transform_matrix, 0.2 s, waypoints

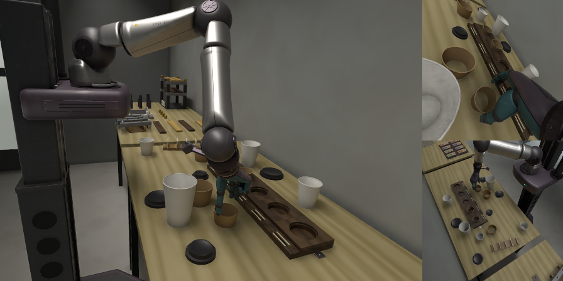R 384 -292 64, 0 0 -100, 80 61 0, 81, tips 15 -2 125, 24 95 125, 6 95 125, -10 40 66, -21 39 60. Base. Camera 68 -852 448, 39 87 -30, 92 -39 7
matrix: -0.606 0.796 0.003 0.384 0.796 0.606 0.002 -0.292 0.000 0.004 -1.000 0.064; gripper: 0.081; thumb: 0.015 -0.002 0.125; index: 0.024 0.095 0.125; middle: 0.006 0.095 0.125; ring: -0.010 0.040 0.066; little: -0.021 0.039 0.060
base: 0.000 0.000 0.000

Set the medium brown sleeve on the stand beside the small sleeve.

matrix: -0.606 0.796 0.002 0.384 0.796 0.606 0.001 -0.291 0.000 0.003 -1.000 0.053; gripper: 0.076; thumb: 0.015 0.001 0.125; index: 0.024 0.093 0.125; middle: 0.006 0.093 0.125
